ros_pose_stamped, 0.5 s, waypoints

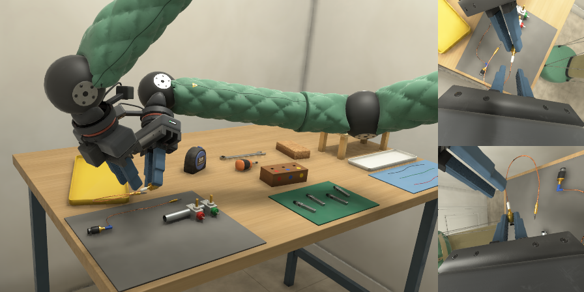R 712 270 921, -57 44 -70, 80 10 -59, 14. L 699 334 943, 5 -49 -87, -99 -12 0, 24. Camera 76 732 1254, 67 -67 -31, -69 -72 7
right_pose: {position: {x: 0.7123, y: 0.2701, z: 0.9205}, orientation: {x: -0.668, y: -0.634, z: 0.059, w: 0.384}}
right_gripper: {position: 0.0137}
left_pose: {position: {x: 0.6995, y: 0.3336, z: 0.9433}, orientation: {x: 0.723, y: -0.641, z: 0.190, w: 0.172}}
left_gripper: {position: 0.0237}

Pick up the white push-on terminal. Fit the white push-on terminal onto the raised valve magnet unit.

right_pose: {position: {x: 0.7473, y: 0.2659, z: 0.9156}, orientation: {x: -0.728, y: -0.581, z: 0.003, w: 0.365}}
right_gripper: {position: 0.0000}
left_pose: {position: {x: 0.6948, y: 0.4267, z: 1.0028}, orientation: {x: 0.723, y: -0.641, z: 0.192, w: 0.173}}
left_gripper: {position: 0.0607}
